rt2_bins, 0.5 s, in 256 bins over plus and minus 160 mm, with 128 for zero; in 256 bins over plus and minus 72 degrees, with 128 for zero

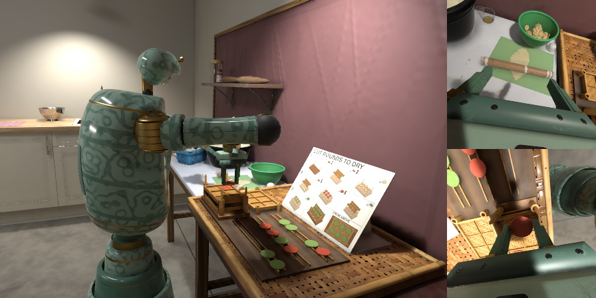R 386 -69 190, -1 -2 -100, -100 -1 1, 44. L 461 403 203, 77 4 -64, 5 -100 -1, 110. Base. Camera -45 -1102 563, 35 91 -21, 93 -35 3

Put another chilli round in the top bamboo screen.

0 118 219 118 128 128 128 154 128 128 128 128 128 128 0 128 128 128
